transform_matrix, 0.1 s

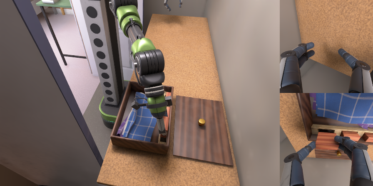R 341 -650 932, 26 0 -97, -18 98 -4, 51, tips 0 -35 145, 12 29 146, -12 37 147. L 317 351 974, 43 0 -90, -90 0 -43, 63, tips 0 40 146, 12 -40 147, -12 -39 146. Base. Camera 324 -982 1451, -14 66 -74, 98 20 0
right matrix: -0.949 -0.176 0.260 0.341 -0.181 0.983 0.003 -0.650 -0.257 -0.044 -0.965 0.932; gripper: 0.051; thumb: 0.000 -0.035 0.145; index: 0.012 0.029 0.146; middle: -0.012 0.037 0.147
left matrix: 0.001 -0.903 0.430 0.317 -1.000 0.002 0.005 0.351 -0.005 -0.430 -0.903 0.974; gripper: 0.063; thumb: 0.000 0.040 0.146; index: 0.012 -0.040 0.147; middle: -0.012 -0.039 0.146
base: 0.000 0.000 0.000

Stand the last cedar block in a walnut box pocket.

right matrix: -0.950 -0.175 0.260 0.342 -0.181 0.984 0.002 -0.651 -0.256 -0.045 -0.966 0.928; gripper: 0.036; thumb: 0.000 -0.029 0.145; middle: -0.012 0.029 0.146
left matrix: 0.001 -0.903 0.430 0.317 -1.000 0.001 0.003 0.351 -0.003 -0.430 -0.903 0.974; thumb: 0.000 0.040 0.145
